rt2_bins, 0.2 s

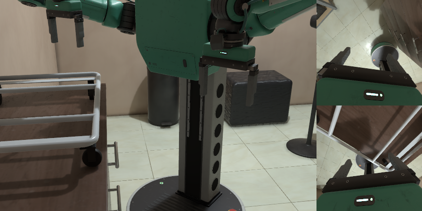R 527 -111 262, 0 0 -100, 0 -100 0, 110. L 497 418 184, 0 0 -100, 0 -100 0, 110. Camera 1236 776 467, -74 -56 -36, -60 80 -1

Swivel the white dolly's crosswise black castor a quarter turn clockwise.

0 128 128 128 128 128 128 0 128 129 123 128 128 128 0
